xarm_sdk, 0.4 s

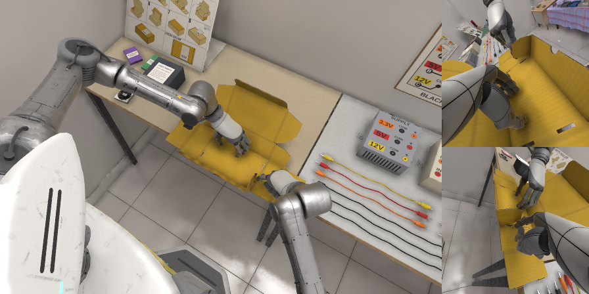R 483 -153 830, -1 -1 -100, 54 84 -2, 0, tips 27 85 102, 31 120 131, 6 44 71, -11 41 63. L 555 58 819, 0 -1 -100, -5 100 -1, 55, tips 13 -15 134, 25 -86 136, 6 -87 135, -11 -88 131. Base. Camera 122 -209 1751, 40 28 -88, 55 -84 -2
right.set_servo_cartesian([482.6, -153.3, 830.0, -179.0, -0.3, 147.6])
right.set_gripper_position(0)
right.move_thumb(27.2, 85.0, 101.9)
right.move_index(31.4, 119.7, 131.1)
right.move_middle(5.7, 43.6, 70.6)
right.move_ring(-10.8, 41.1, 63.2)
left.set_servo_cartesian([555.5, 58.0, 818.6, -179.5, 0.2, -177.0])
left.set_gripper_position(455)
left.move_thumb(12.7, -15.0, 134.0)
left.move_index(24.8, -86.2, 135.7)
left.move_middle(6.3, -87.0, 135.1)
left.move_ring(-11.2, -87.5, 131.3)
base.move(0.0, 0.0, 0.0)

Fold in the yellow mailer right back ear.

right.set_servo_cartesian([526.9, -217.5, 829.5, -176.4, -7.0, 151.2])
right.move_thumb(27.2, 84.6, 102.3)
right.move_index(31.4, 119.5, 131.2)
right.move_middle(6.1, 43.2, 69.8)
right.move_ring(-10.8, 41.3, 62.5)
left.set_servo_cartesian([553.1, 59.3, 807.3, -179.1, -0.1, -176.8])
left.set_gripper_position(453)
left.move_thumb(12.7, -15.3, 133.6)
left.move_index(24.8, -87.2, 134.7)
left.move_middle(6.4, -86.3, 135.3)
left.move_ring(-11.2, -87.4, 131.3)
